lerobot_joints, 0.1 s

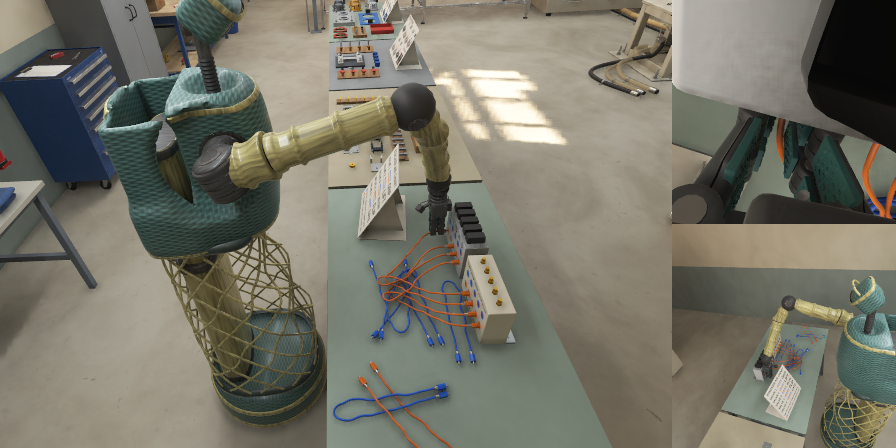R joints 111 4 28 93 -63 -32 69, 760 -16 63, 7 -1 -100, -9 -100 0, 15. Torso joints 830. Base. Camera 307 -1196 1141, 4 76 -65, 99 -10 -5
{"j1.pos": 110.7, "j2.pos": 3.9, "j3.pos": 28.2, "j4.pos": 92.8, "j5.pos": -62.9, "j6.pos": -32.5, "j7.pos": 68.8, "grip.pos": 13, "t1.pos": 829.6, "forward.pos": 0.0, "left.pos": 0.0, "turn_left.pos": 0.0}

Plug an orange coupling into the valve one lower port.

{"j1.pos": 110.3, "j2.pos": 4.0, "j3.pos": 28.4, "j4.pos": 91.9, "j5.pos": -62.5, "j6.pos": -32.9, "j7.pos": 68.0, "grip.pos": 0, "t1.pos": 829.6, "forward.pos": 0.0, "left.pos": 0.0, "turn_left.pos": 0.0}
